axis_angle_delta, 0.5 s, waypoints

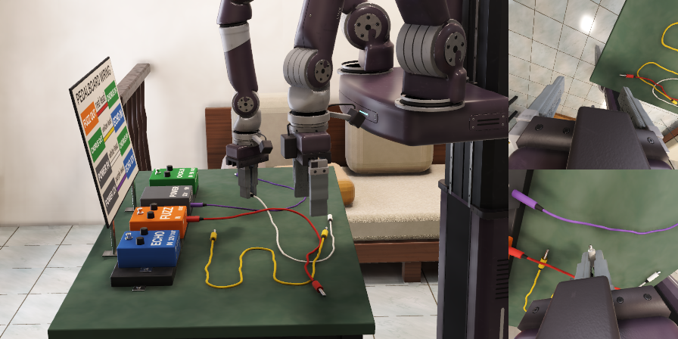R 336 -246 79, 1 0 -100, -86 -50 -1, 10. L 338 341 249, 0 0 -100, 0 -100 0, 94. Base. Camera 686 1648 703, -18 -94 -28, -98 20 -3

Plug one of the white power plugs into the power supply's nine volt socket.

right position: 5.7 -1.1 -0.5; rotation: -0.01 0.00 1.00 37.4; gripper: 0.0
left position: 0.0 0.0 0.0
base: 0.0 0.0 0.0
